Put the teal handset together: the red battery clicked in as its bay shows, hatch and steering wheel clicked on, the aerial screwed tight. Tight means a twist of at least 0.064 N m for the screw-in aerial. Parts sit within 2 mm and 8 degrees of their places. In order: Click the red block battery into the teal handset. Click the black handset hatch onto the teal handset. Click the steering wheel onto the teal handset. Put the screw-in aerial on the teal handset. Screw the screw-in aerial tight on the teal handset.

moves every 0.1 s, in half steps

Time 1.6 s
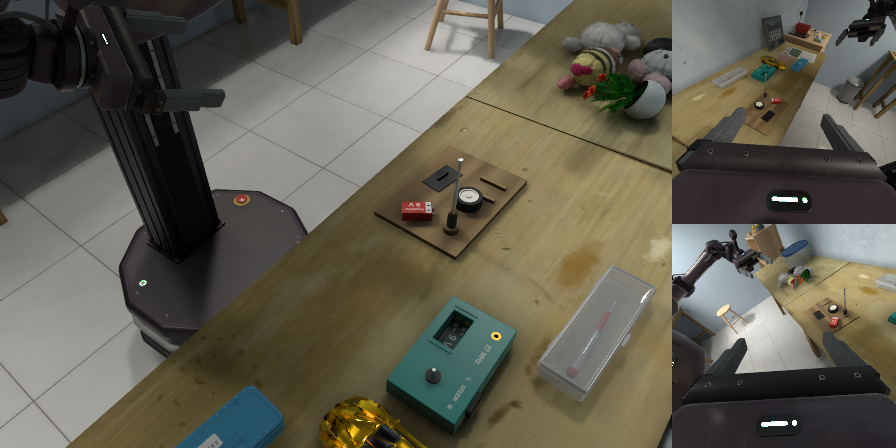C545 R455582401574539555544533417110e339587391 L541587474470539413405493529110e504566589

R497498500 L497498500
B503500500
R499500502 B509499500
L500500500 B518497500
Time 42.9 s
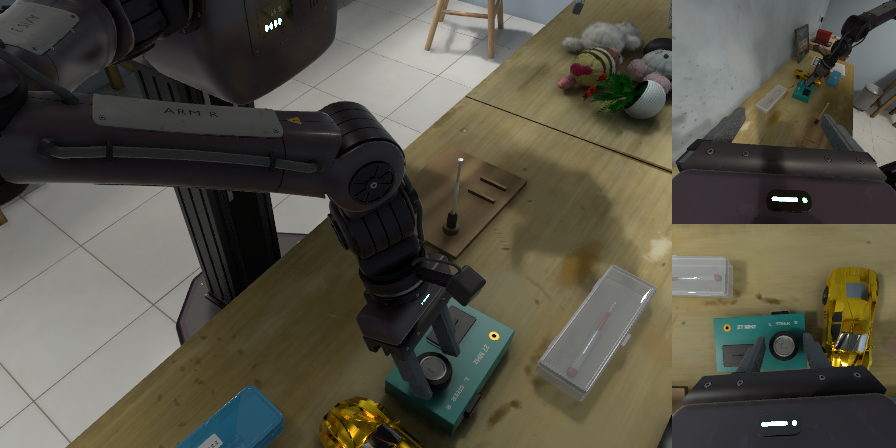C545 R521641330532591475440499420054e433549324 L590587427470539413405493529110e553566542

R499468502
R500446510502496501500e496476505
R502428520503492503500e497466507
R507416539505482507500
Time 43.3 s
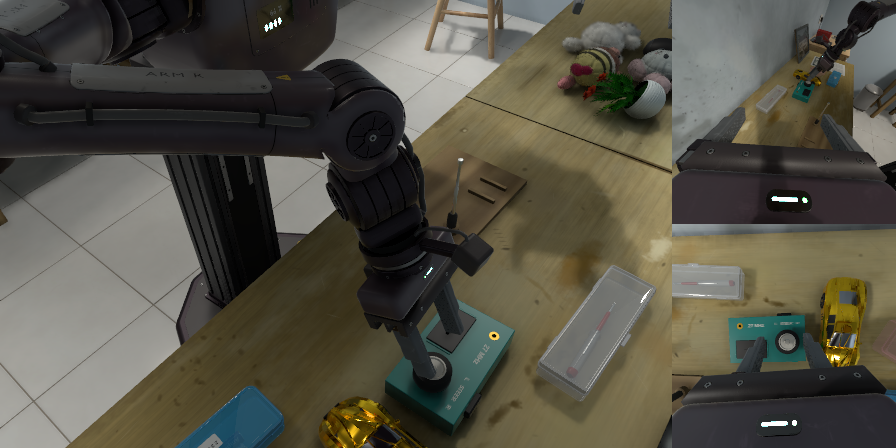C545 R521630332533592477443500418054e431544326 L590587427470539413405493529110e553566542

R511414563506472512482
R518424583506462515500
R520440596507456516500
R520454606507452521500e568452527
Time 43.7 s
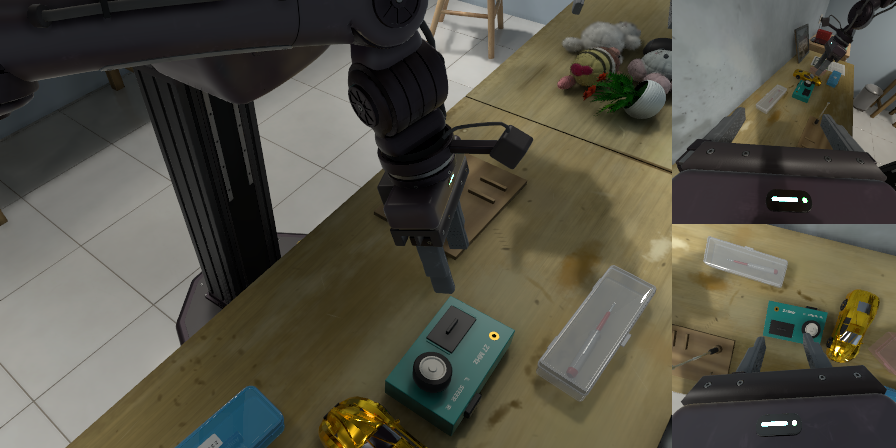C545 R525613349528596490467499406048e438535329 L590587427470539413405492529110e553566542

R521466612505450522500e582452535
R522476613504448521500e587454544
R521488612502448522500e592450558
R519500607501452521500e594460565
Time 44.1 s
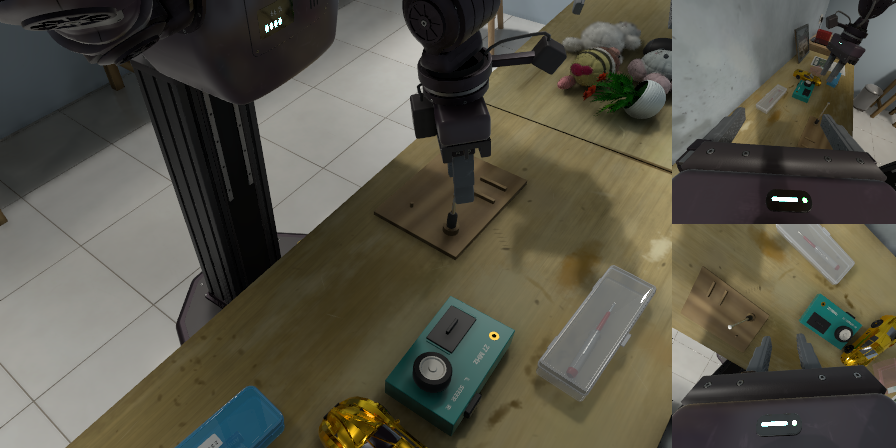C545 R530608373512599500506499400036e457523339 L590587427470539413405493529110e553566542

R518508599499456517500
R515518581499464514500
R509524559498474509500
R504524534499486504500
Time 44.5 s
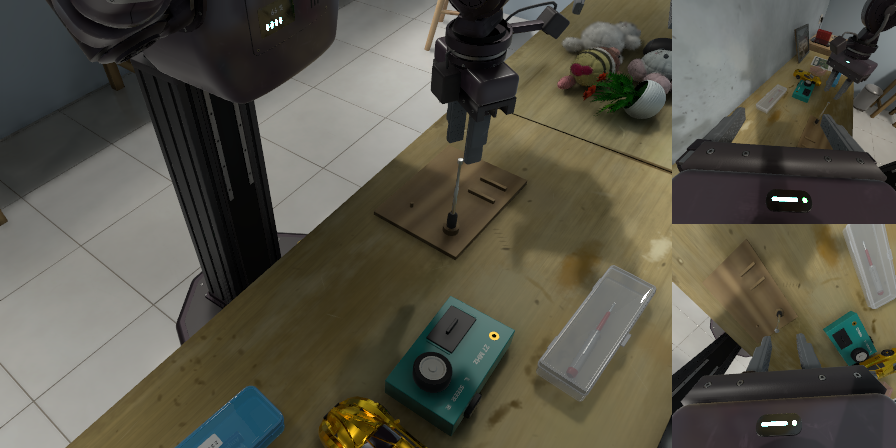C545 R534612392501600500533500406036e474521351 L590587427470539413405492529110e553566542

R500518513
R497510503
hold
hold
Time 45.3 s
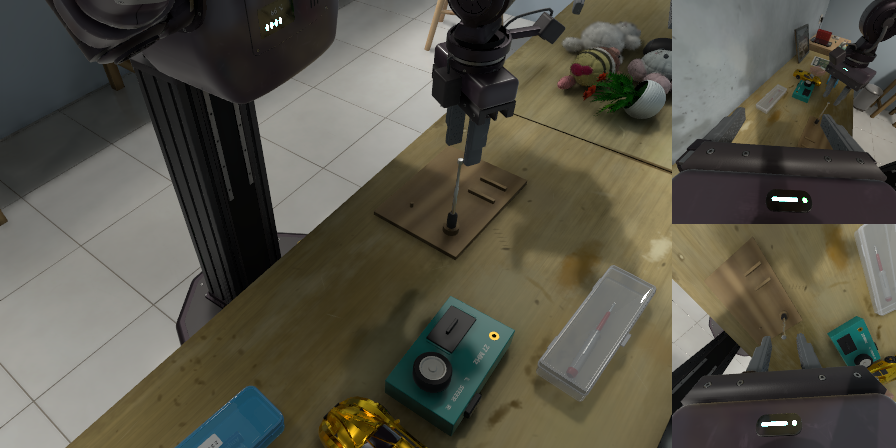C545 R535615394500600500535500406036e476522352 L590587427470539413405493529110e553566542

hold
hold
R497520500500500500486
R497540500
R497542500
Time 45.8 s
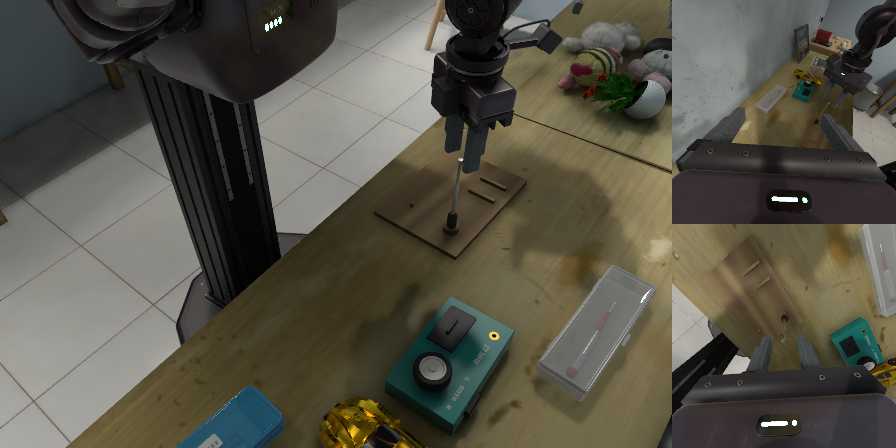C545 R535619394500600500535500406036e478524351 L590587427470539413405493529110e553566542

R497532500
R497522500
R496514499
R496506499
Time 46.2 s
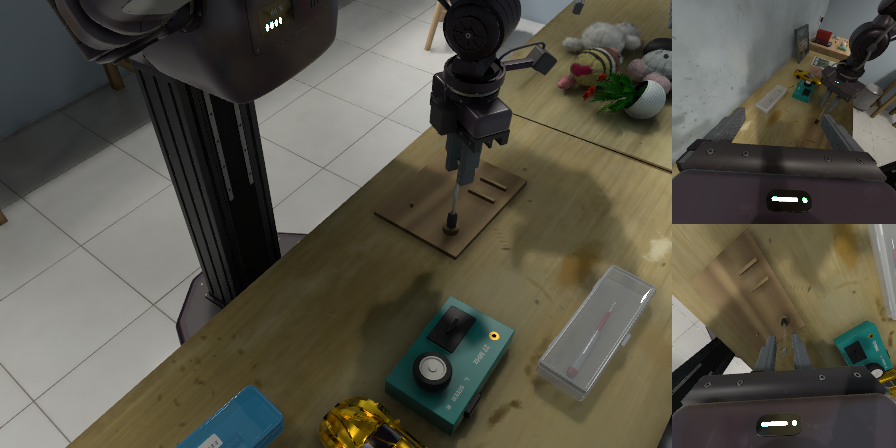C545 R535625394500600500535500406022e479527351 L590587427470539413405493529110e553566542

hold
hold
R498498499500500500478
hold
R497500500
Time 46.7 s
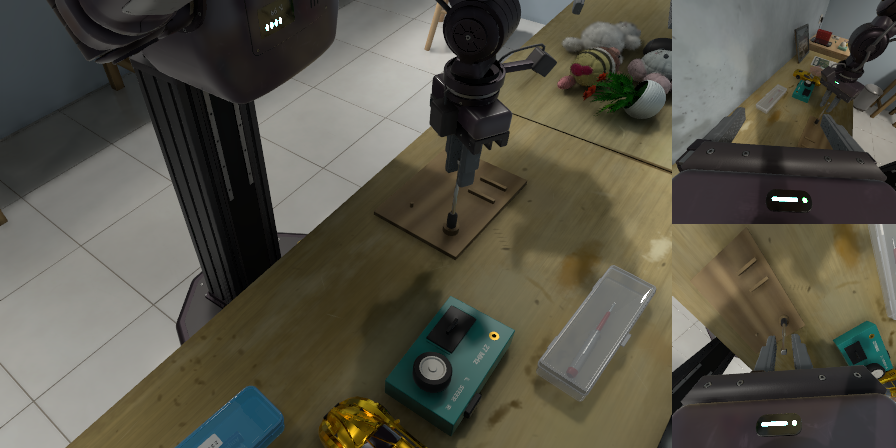C545 R535625394500600500535500406022e480527351 L590587427470539413405492529110e553566542

hold
hold
hold
hold
hold
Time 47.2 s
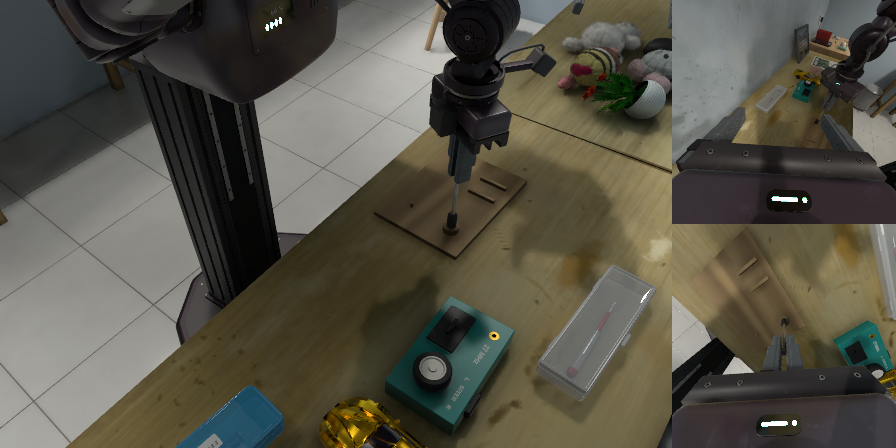C545 R535625394500600500535500406007e480528351 L590587427470539413405493529110e553566542

R497484500
R498468496500498500500
R499452479500486500500
R503442458500468500500
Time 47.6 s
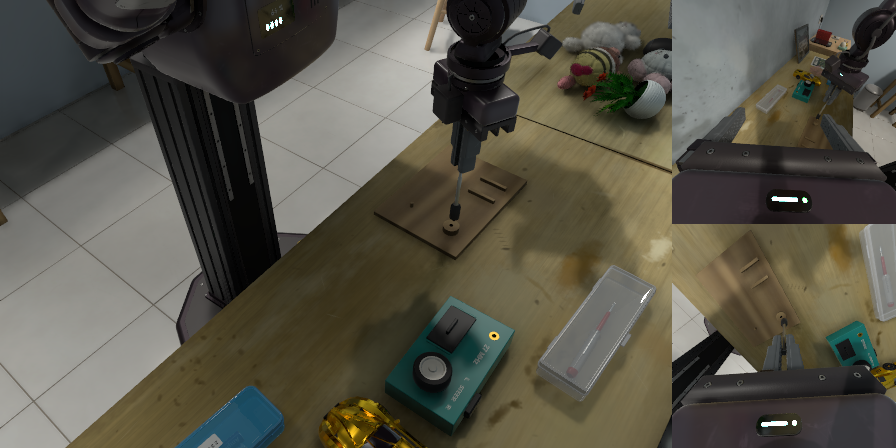C545 R535617391500600500542500409007e477524351 L590587427470539413405492529110e553566542

R505446427500444500500e460460499
R508460401500426500500e458464497
R510474388500416500500e466476498
R511488384500414500500e479484501
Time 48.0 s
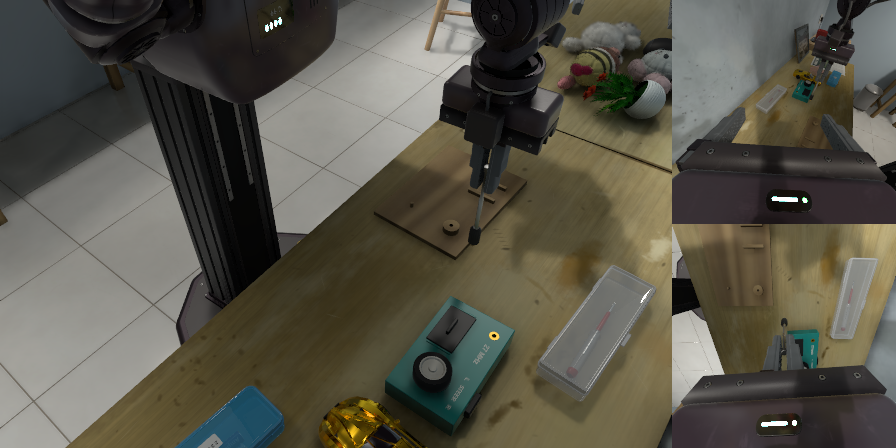C545 R537610369500600500585500447007e468517350 L590587427470539413405492529110e553567542

R512500386500416500500e493496497
R508510394500422500500e503512490
R505522414500438500500
R503530436500456500500
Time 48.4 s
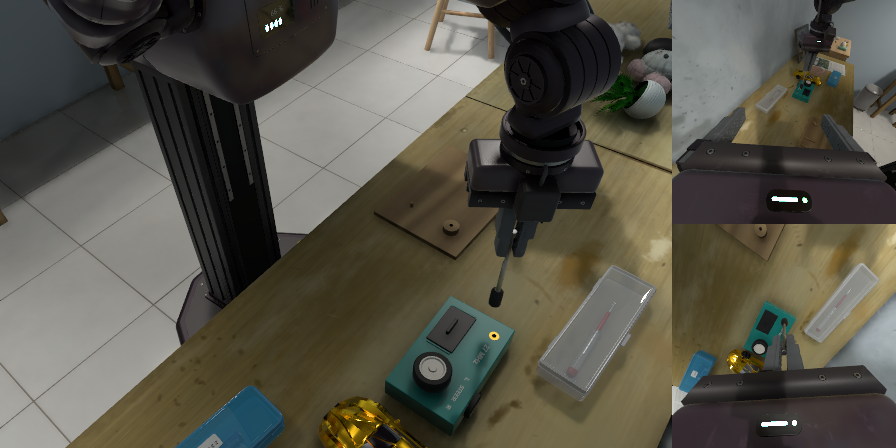C545 R539613347499600501600501497007e466518348 L590587426470539413405492529110e553566542

R502528463498476499500
R498520486498490499500
R497510497
hold
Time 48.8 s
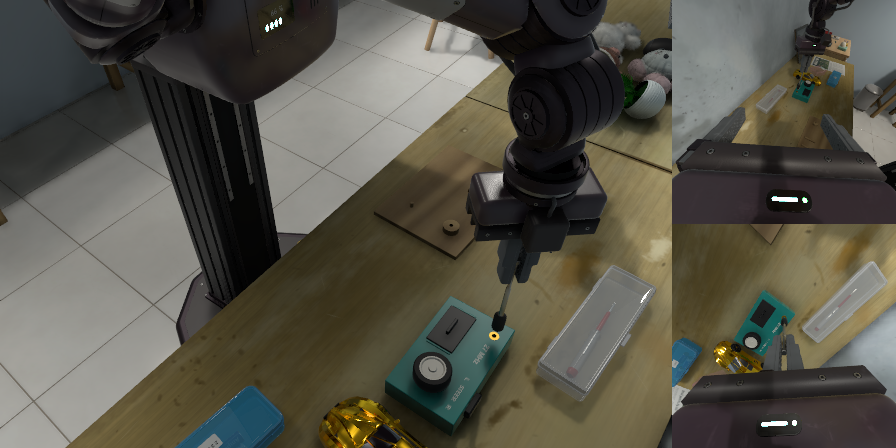C545 R540617344499600500600501505007e468520347 L590587427470539413405493529110e552566542

hold
hold
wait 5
R496510499
R496520499
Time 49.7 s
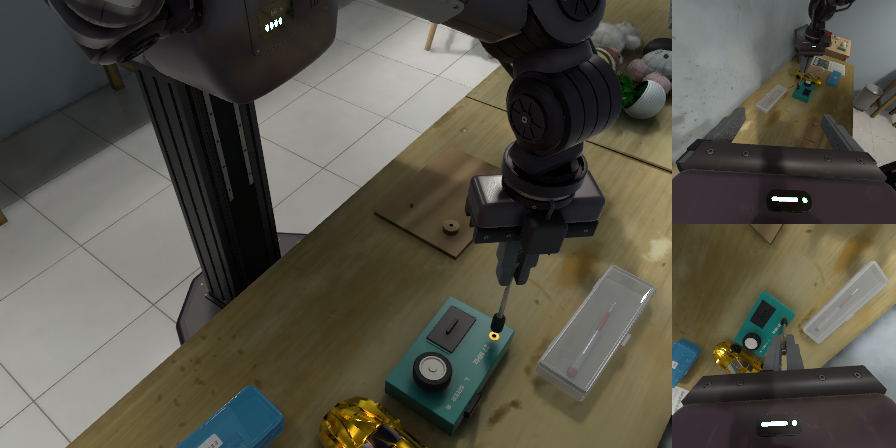C545 R540619344499600500600501504007e468520347 L590587427470539413405493529110e552566542

R496516499
R497510500500500497500
R497508500
R497506500
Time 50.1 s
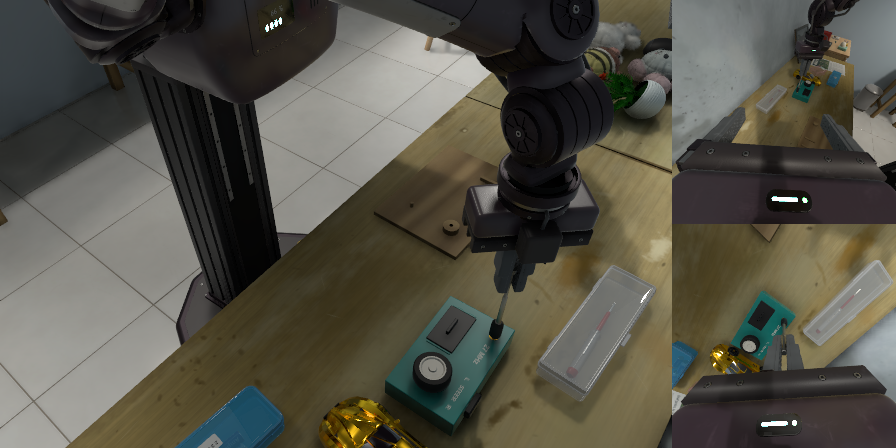C545 R540621344500600500600500505007e468522346 L590587427470539413405493529110e552566542

R497504500
R496502499
hold
hold
R497502500500546500500e504528483
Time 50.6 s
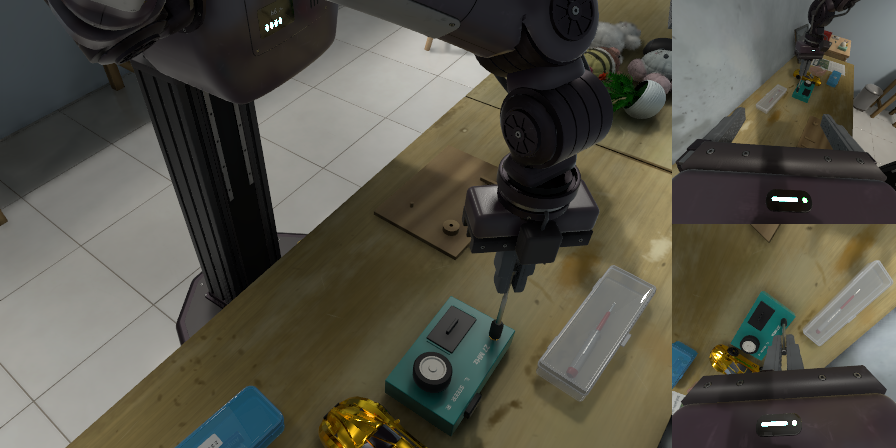C545 R540621344500600500600500500007e468522346 L590587427470539413405493529110e553566542

R497502500500592500500
R497502500502606501500
R497502500500608500500
R497502500500608500500
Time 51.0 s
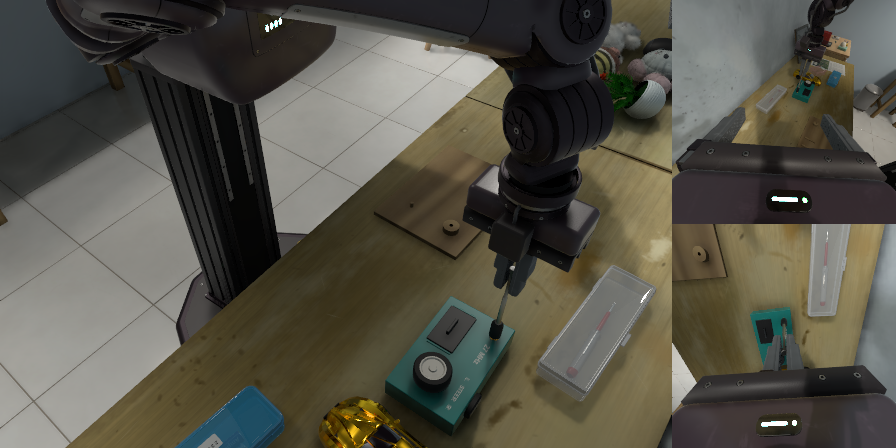C545 R540621344500600500569500428007e468528341 L590587427470539413405493529110e553566542

R497502500501608498500e503520490
R497502500501608498500
R497502500500608500500
R496502499500608500500e505518494
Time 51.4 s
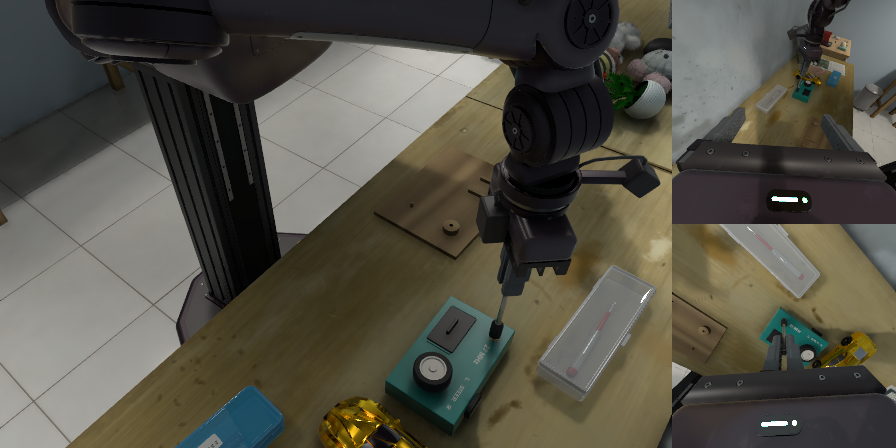C545 R540621344500600500494500400007e467533338 L590587427470539413405493529110e552566542

R496502502500608500500e504504501
R496502502500608500500e505500504
R496502502500606500500e506498505
R496502502500606500500e506502502
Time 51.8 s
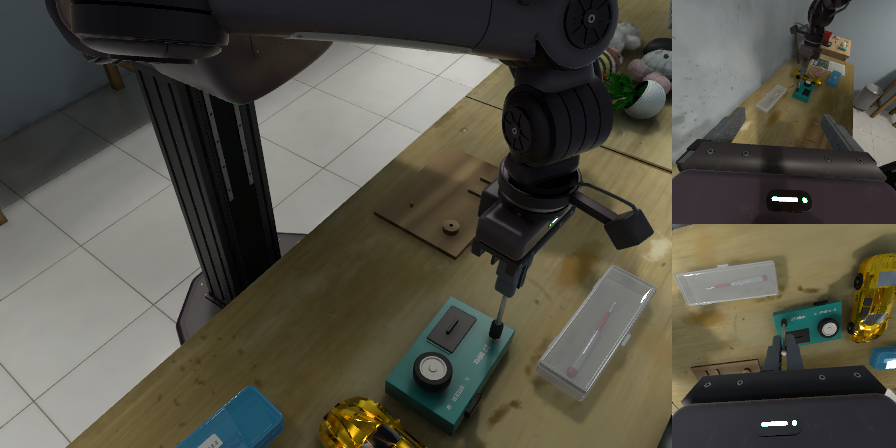C545 R540621344500600500423500437007e467533339 L590587427470539413405493529110e552566542

R496502502500608500500e506502502
R496502502500608500500e506504502
R496502502500606500500e506498505
R496502502500606500500
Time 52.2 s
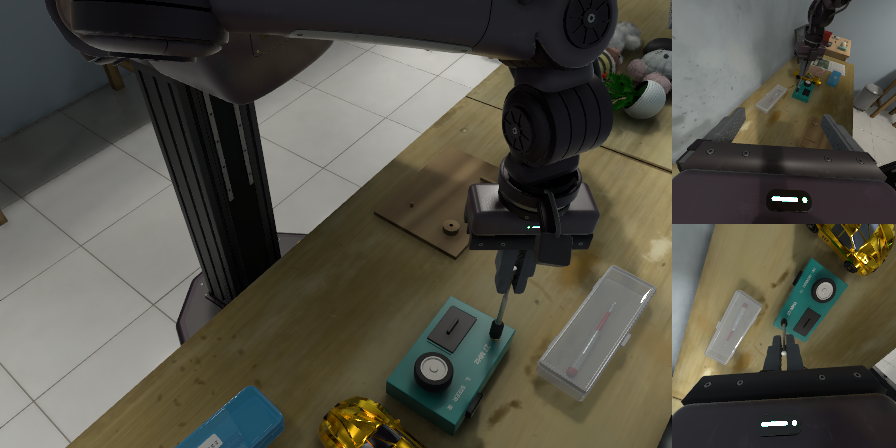C545 R540621344500600499401500514007e467533339 L590587427470539413405492529110e552566542

R496502502500606500500e507502503
R496502499502608501500
R496502502500608500500e507500503
R497502500500606500500e506500502
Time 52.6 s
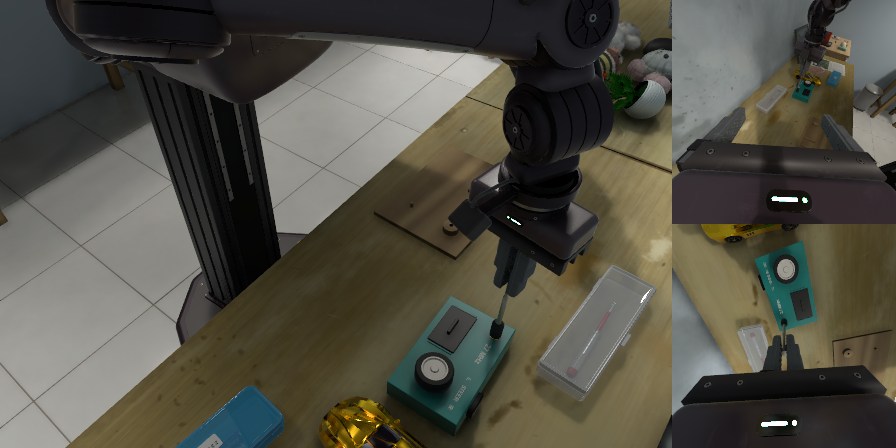C545 R540621344500600499443500582007e468533339 L590587427470539413405493529110e552566542

R497502500500606500500e506498505
R496502499500606500500
R496502499500606500500e504504501
R497502500501608498500e504502501
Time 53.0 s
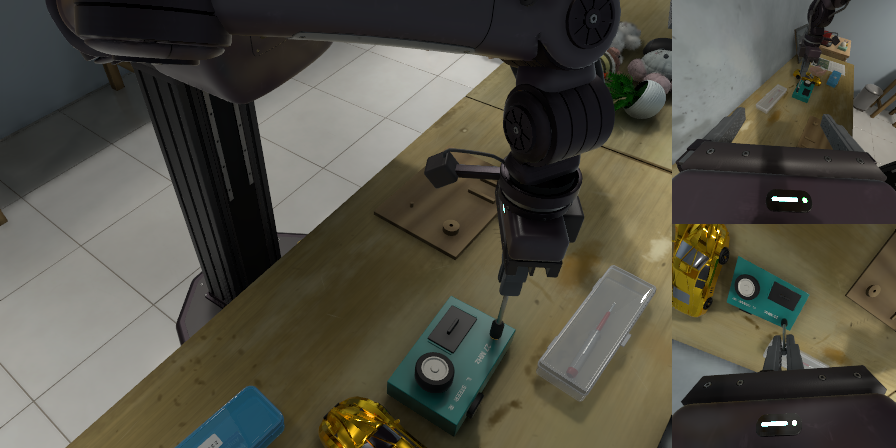C545 R540621344500600500522500598007e468533339 L590587427470539413405492529110e552566542

R497502500500608500500
R496502499500606500500e506508499
R496504499501598498510
R496504499500560500508e503506500
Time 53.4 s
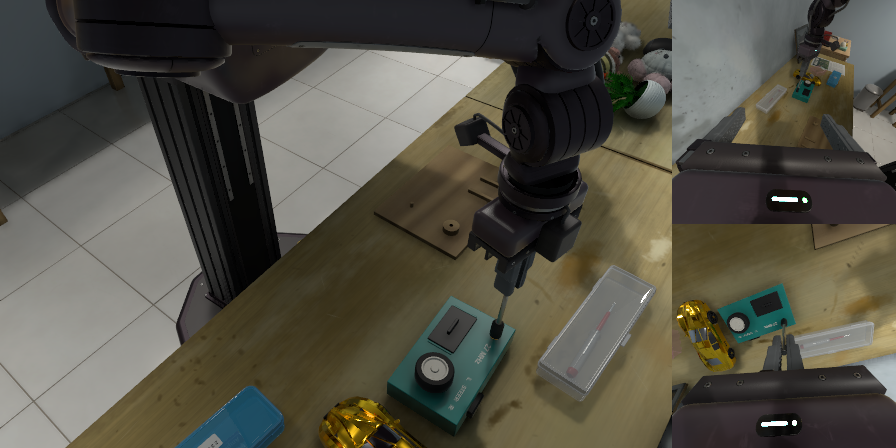C545 R540622344500600500582500557007e467535338 L590587427470539413405493529110e553566542

R497502497500522500500
hold
R497500500
hold
